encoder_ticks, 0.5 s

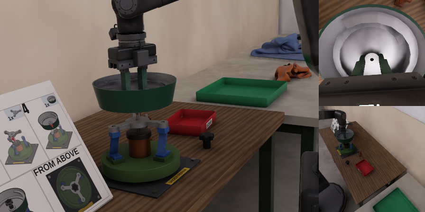R joints -18 30 76 0 73 -127, 562 98 202, 1 0 -100, -57 -82 -1, 33. Torso joints 418. Base. Camera 174 1063 465, 31 -91 -27, -95 -31 -6
1841,2391,2915,2049,2880,600,33,418,0,0,2048

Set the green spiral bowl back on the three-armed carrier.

1840,2397,2927,2050,2863,607,0,418,0,0,2048
